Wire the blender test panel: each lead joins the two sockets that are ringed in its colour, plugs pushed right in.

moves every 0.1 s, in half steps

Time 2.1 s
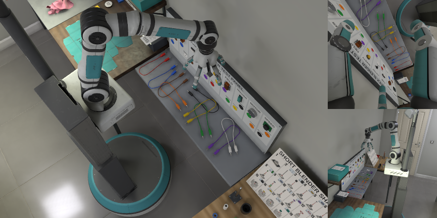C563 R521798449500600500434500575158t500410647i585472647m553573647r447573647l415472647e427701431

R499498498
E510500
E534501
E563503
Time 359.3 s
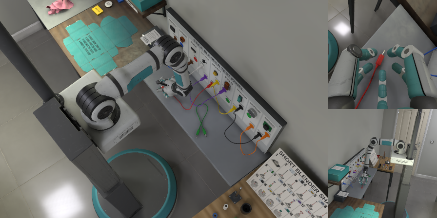C563 R469908496453573550585521549044t500470647i528491647m518524646r483524647l471491647e482763451

R493524520500498500500
R493524515500498500500
R495522509501498498500
R497518503
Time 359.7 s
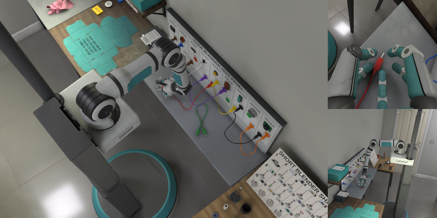C563 R468914500452573549584521550044t500470647i528491647m518524646r483524647l471491647e480769453

R500512500
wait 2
Rr498500501
R498500499l497500501
Rt500503500i498501500m499499500r499499501l500501501
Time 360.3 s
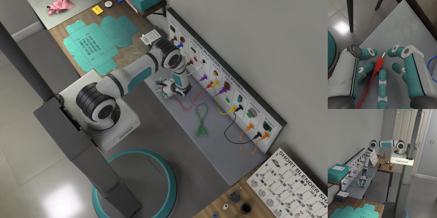C563 R468915500453573549584521550043t500470647i528491647m518524646r484524646l473491646e480770453

R497504497t500506499i495502500m497496500r501496500l504502500
R497506497t500509500i492503500m495493500r504494500l507503500
Rt500505500i495501500m494491500r502496500l504502500
Rt500505500i495502500m497496500r501497501l503502501
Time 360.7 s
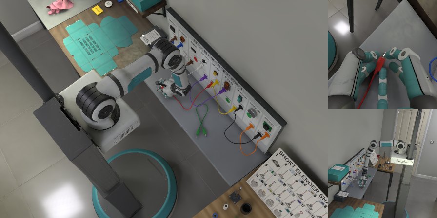C563 R467916500453573549584521550028t500478647i522493647m513517647r488518646l480493646e479771453

R501500498i497501500m498498500r499500501l499501501
Rt500507497i490503495m495493495r504492496l508504496
Rt500516492i478507487m487482488r512482488l520508488
Rt500523486i470510478m482475478r518473478l531512478
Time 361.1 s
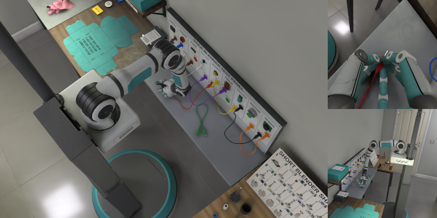C563 R468917500453573549584521550008t500489642i509497641m506508641r495514643l487492643e479772453

Rt500519487i475508480m485479480r515473477l528513477
Rt500513492i482506487m488484486r511477483l523513483
Rt500507496i489504493m493489492r506484490l516511489
Ri490503494m493490493l515511490
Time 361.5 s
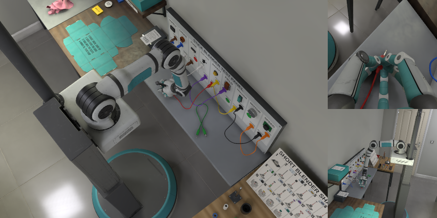C563 R468917500453573549584521550006t500490642i508497641m505508641r496514643l488491644e480772453

Rt500507496m493490493r506484490
R497496497t500509495i488504492m492488492r507482489l517511488
R495488496t500515489i480507484m487482483r512475480l525514479
R494478492t500517488i478507482m486480481r513474478l526515478
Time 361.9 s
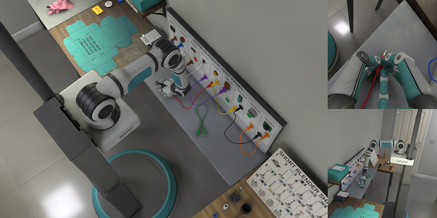C563 R467915500453573549584520550005t500490642i507497640m505507641r496513643l488491644e479771453

R489462488r513474478l527515478
R483448486502504501500
R482432485503510503500r513474478
R483418486503518503500
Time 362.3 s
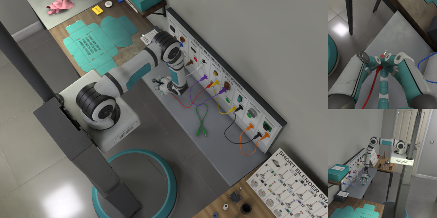C563 R464903498455572552587521546005t500491642i507498640m505507641r496513643l489491644e480759453

R491408489505524504500l526515477
R495404493506530505500
R500404494509532505500
R503404497507532504500
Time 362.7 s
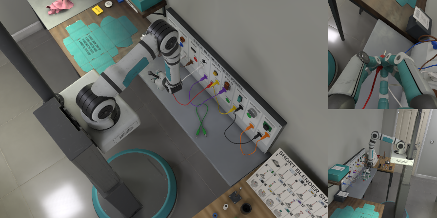C563 R463883497466569565594521526005t500491642i507498640m505507641r496513643l489491644e479740451

R510406503506528505500
R519410511506522505500
R530418517505516504500
R537430521503512503500
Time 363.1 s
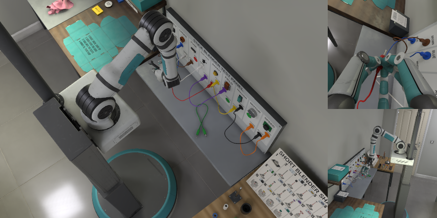C563 R469864500475566571597523512005t500491642i507498640m505507641r496513643l489491644e474724447

R539448519502514504500
R532464514500520506500
R526482506502526507500
R523494501502530510500
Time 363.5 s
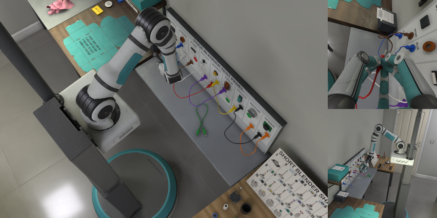C563 R476858503484564575596528496005t500491642i507498640m505507641r496513643l489491644e472717444

R521500497502532510500
R521500497502534510500
R518502497502534510500
R518500497502534510500
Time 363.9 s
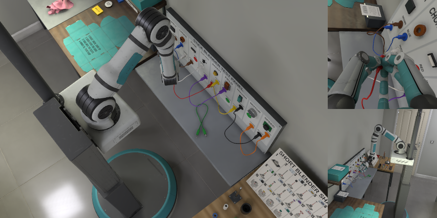C563 R481858504498562578590536473005t500491642i507498640m505507641r496513643l489491644e472718445

R518500497502534510500
R518502497501534511500
R518502497501534511500
R520500498501534508500
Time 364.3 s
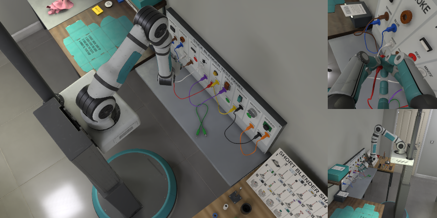C563 R485859503513562577577543452005t500491642i507498640m505507641r496513643l489491644e470719447

R520500498501534508500
R520500498502534510500
R520500498502534510500
R518500497502534510500
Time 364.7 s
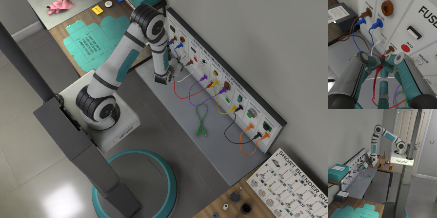C563 R490859504528563573559549436005t500491642i507498640m505507641r496513643l489491644e467719450

R518500497502536510500
R520500498501534511500
R521502500499532510500
R523506501501532508500
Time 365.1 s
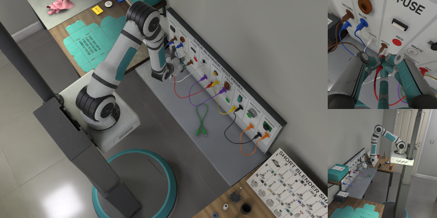C563 R495860504540565565537553424005t500491642i507498640m505507641r496513643l489491644e463718453

R523514504500526506500
R525522508500518506500
R527528512500510503500
R527532515502506501500
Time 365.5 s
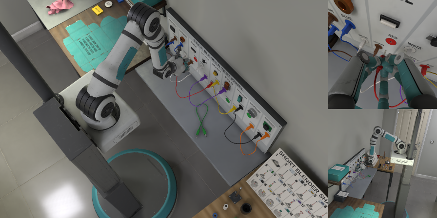C563 R501866506545566560526554420005t500491642i507498640m505507641r496513643l489491644e463722456

R521530512
R515522507
R507510501
hold
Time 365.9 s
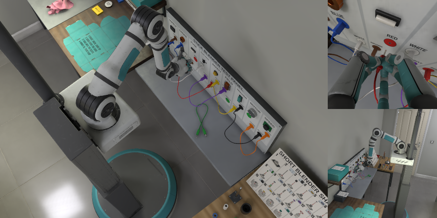C563 R503870508545566560525555420005t500491642i507498640m505507641r496513643l489491644e465728458

hold
hold
hold
R506498502502504494500
R512498507506506490500
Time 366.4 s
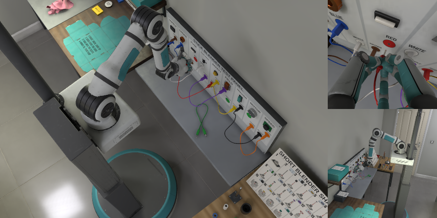C563 R504870508547565560526555420005t500491642i507498640m505507641r496513643l489491644e465729458

R512498507505504491500
R512496505
R510496503
R510498503
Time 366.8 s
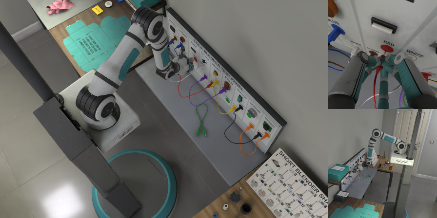C563 R507870510551562560526555421005t500491642i507498640m505507641r496513643l489491644e465730459

R509498502
R507498504
R504498501
hold
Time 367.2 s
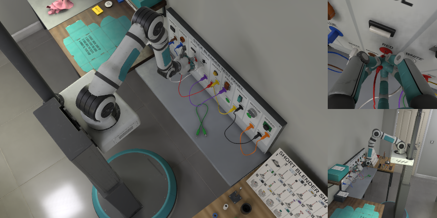C563 R508870511551562560526555421005t500491642i507498640m505507641r496513643l489491644e466731459

hold
R504498501t500520485i474509477m483476475r516470472l531517471
R509498505t500526478i467511466m479471464r520465460l537520459
R515498507t500527477i466511464m478470462r520464458l538520457
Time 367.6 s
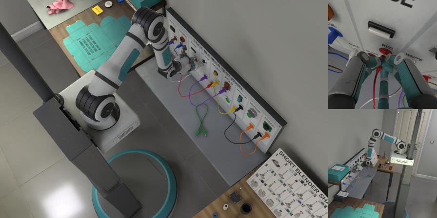C563 R509870512550562560526555421004t500492642i506498640m505507641r497513643l489491644e466731459

R518498510t500526477
R517498511r520464458
R515498510
R519498511i467510464
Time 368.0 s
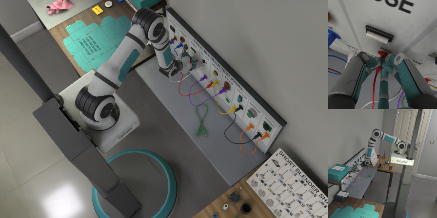C563 R510870513550562560526555421004t500492641i506499640m505508641r497513643l489491644e466731459

R521498512m478469462
R520498514t500526477
hold
R506498502
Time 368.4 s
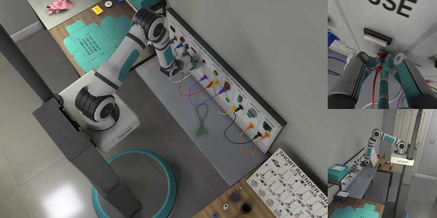C563 R511870513550563560526555421004t500492641i506499640m505508641r497513643l489491644e467731459

R500498500
R498498499
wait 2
Rt500514489i481506484m487482483r512478482l523512481
R500498497t500499500i499500500m500499500r500499500l501500500
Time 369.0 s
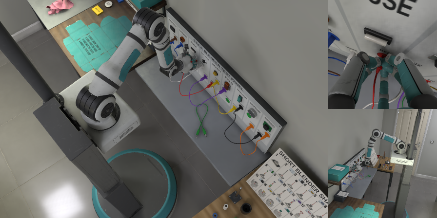C563 R511870513551562560526555421005t500492642i507498640m505508641r497513643l489491644e466731459

Ri501500500m500501500r500501500l499500500
hold
Rt500495501i505499501m503504501r496501500l496501500
Rt500489502i511496503m507509503r493504501l491501501
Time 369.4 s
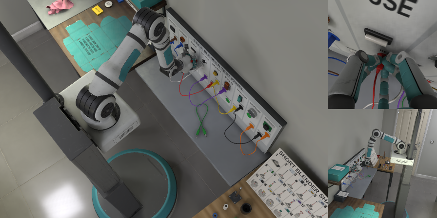C563 R511870513551562560526555421014t500487643i511497642m508511643r494517645l485490645e466731459

Rt500485503i515495504m509512503r491507501l488499501
Rt500487503i514495504m508511503r489509502l488500502
Rt500491502i514495504r492506501
Ri515495504m504505502r496502501
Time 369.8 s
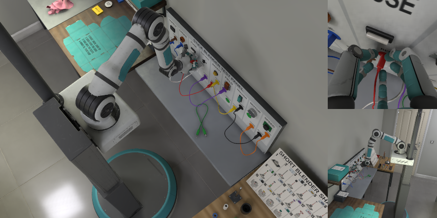C563 R510870513551562560527555421040t500471647i520494644m516520645r483525646l473491646e466731459

Ri515494504m503506501
Ri516494504m503506501
R506496500i517493504m502507501
R504496498i517493504m502507502
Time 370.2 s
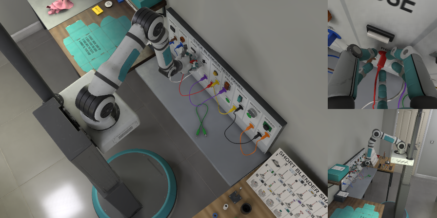C563 R510870513551562560527555421043t500470647i523493645m518522646r483524647l472491647e466731459

R500490494i517493504m501507502
R493484486i517494504m500507502
R484474476
R476464464m499500500
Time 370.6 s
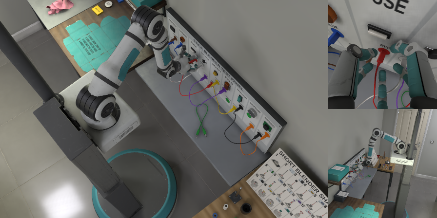C563 R508866509551562560526555421046t500470647i539487649m519528648r483524647l472491647e465728458

R466458456496500499500i497501500m499497499
R465458458491500495500i490504498m499496499
R467466467486500491500i489504498
R475478479480500486500
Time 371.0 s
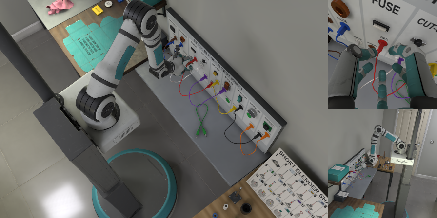C563 R501859501554564555529547417044t500470647i531490647m518525647r483524647l472491647e461718456

R483488489474502484500
R488494493473504482500
R492496491476508485500
R496498483481514489500
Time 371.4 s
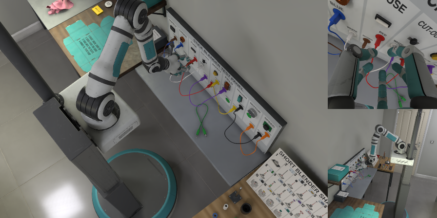C563 R499858499563566541530528409044t500470647i529490647m518525647r483524647l472491647e452716459

R501498474488522493500
R504500467494530495500i499500500
R507500461497534497500
R509498458498536499500
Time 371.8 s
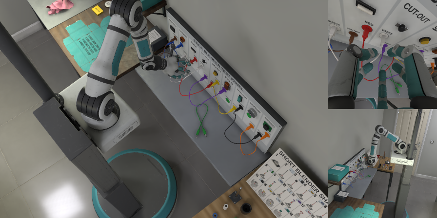C563 R500858492572566522509523403044t500470647i529490647m518525647r483524647l472491647e448716462

R509498458500536500500
R509500458500536500500
R509500458500538500500
R511500459500538500500
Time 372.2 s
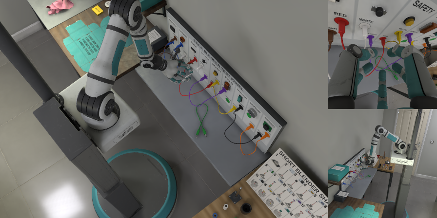C563 R502858484575566505486523404044t500470647i529490647m518525647r483524647l472491647e447717463

R511498459500536500500
R511498459500536500500
R511498459500538500500
R512500455500538500500
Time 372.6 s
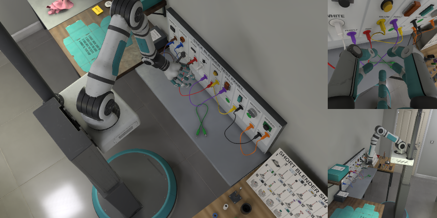C563 R504858474573566481457523413044t500470647i529490647m518525647r483524647l472491647e448718463

R513500451498536499500
R512500445498536499500
R513500441500536500500
R514500436500536500500
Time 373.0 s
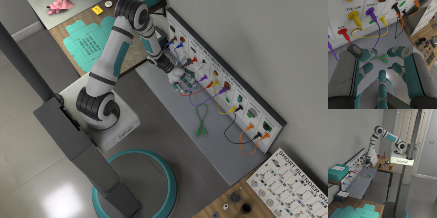C563 R507859462565566462435523427044t500470647i529490647m518525647r483524647l472491647e452719462

R517500433500536500500
R517500433500538500500
R516504435500538500500
R513508435500536500500
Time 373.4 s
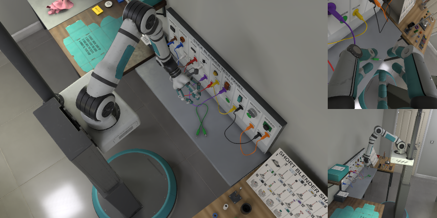C563 R510860448552566446418523448044t500470647i529490647m518525647r483524647l472491647e459721458

R507516438498536499500
R501528443498536499500
R493542450500536500500
R487552453500536500500
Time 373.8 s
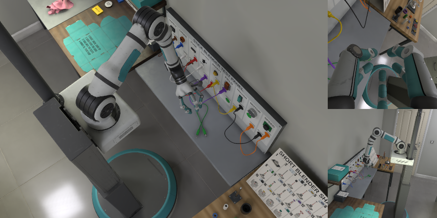C563 R509867436536565433407523472044t500470647i529490647m518525647r483524647l472491647e467727456

R485562456500532500500
R487570463501528498500
R490578471501522498500
R493588481500514500500
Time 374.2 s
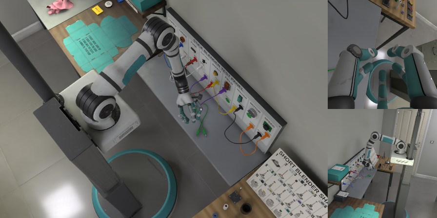C563 R507883429523565428403523490044t500470647i529490647m518525647r483524647l472491647e474741456

R498594490502506501500
R501596496
R511584499504500501500
R523564501509500502500
